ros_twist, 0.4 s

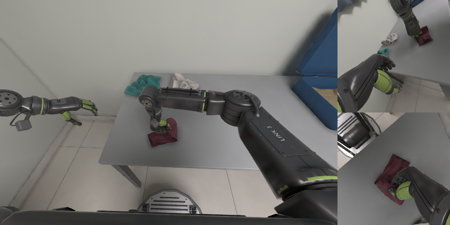R 428 14 814, 14 -70 -70, -14 68 -72, 3, tips 16 42 122, 21 59 125, 4 59 124, -12 56 122, -28 57 109. L 419 373 899, 12 -16 -98, -63 75 -20, 60, tips 15 -10 125, 21 -84 126, 4 -84 125, -12 -85 121, -28 -87 109. Base. Head 1 50. Camera 99 5 1331, 64 1 -77, 3 -100 0

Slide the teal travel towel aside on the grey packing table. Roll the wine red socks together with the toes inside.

right_twist: {linear: {x: -0.013, y: 0.034, z: -0.013}, angular: {x: -0.19, y: -0.05, z: 0.08}}
right_gripper: {position: 0.000}
right_thumb: {thumb_x: 0.000, thumb_y: 0.000, thumb_z: 0.000}
right_index: {index_x: 0.000, index_y: 0.000, index_z: 0.000}
right_middle: {middle_x: 0.000, middle_y: 0.000, middle_z: 0.000}
right_ring: {ring_x: 0.000, ring_y: 0.000, ring_z: 0.000}
right_little: {little_x: 0.000, little_y: 0.000, little_z: 0.000}
left_twist: {linear: {x: 0.000, y: 0.000, z: 0.000}, angular: {x: 0.00, y: 0.00, z: 0.00}}
left_gripper: {position: 0.060}
left_thumb: {thumb_x: 0.000, thumb_y: 0.000, thumb_z: 0.000}
left_index: {index_x: 0.000, index_y: 0.000, index_z: 0.000}
left_middle: {middle_x: 0.000, middle_y: 0.000, middle_z: 0.000}
left_ring: {ring_x: 0.000, ring_y: 0.000, ring_z: 0.000}
left_little: {little_x: 0.000, little_y: 0.000, little_z: 0.000}
cmd_vel: {linear: {x: 0.000, y: 0.000}, angular: {z: 0.000}}
head: {pan: 0.00, tilt: 0.00}
